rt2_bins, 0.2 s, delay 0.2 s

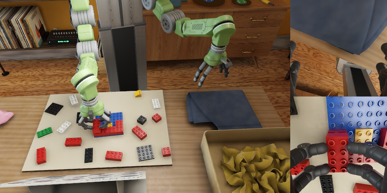R 503 -223 58, -1 -1 -100, 14 99 -1, 25, tips 18 -22 131, 18 19 131, -18 20 131, -18 -21 131. L 427 327 143, 0 0 -100, 20 -98 0, 126, tips 18 74 147, 18 -74 147, -18 -74 147, -18 74 147. Base. Camera 1138 -145 824, -69 15 -71, 24 97 -2

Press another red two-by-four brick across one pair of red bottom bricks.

0 127 128 120 128 128 128 233 128 128 128 128 128 128 128 128 128 128 128 128 128 128 128 128 128 128 0 128 128 128 128 128 128 128 128 128 128 128 128 128 128 128
